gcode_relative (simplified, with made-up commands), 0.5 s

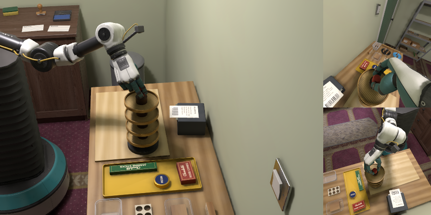R 603 -629 268, 38 -3 -92, -5 -100 0, 20, tips 14 29 125, 24 62 125, 6 66 125, -10 42 56, -22 42 51. Base. Camera 350 -1749 1095, 22 75 -62, 96 -28 0

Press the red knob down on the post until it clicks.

G91 G1 X-0.9 Y-7.5 Z21.8 A0.0 B-0.6 C0.0 S34.7
M100 (thumb) -0.6 -19.8 2.8
M100 (index) 1.1 15.2 1.4
M100 (middle) 0.5 14.8 2.1
M100 (ring) 0.4 -1.1 2.3
M100 (little) -0.2 -1.0 2.1
